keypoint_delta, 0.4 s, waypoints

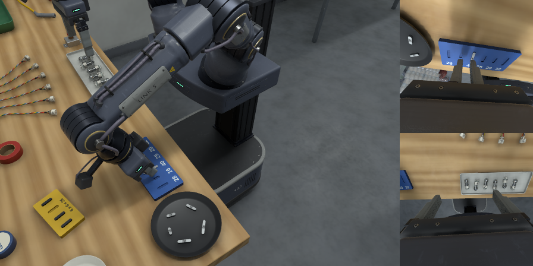R -315 440 733, 0 100 0, -60 0 80, 110. L -119 586 430, 33 90 29, -65 0 76, 15. Camera 1431, 0 74 68, 100 0 0

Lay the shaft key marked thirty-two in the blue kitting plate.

R500500499 L603494395449500515468500542
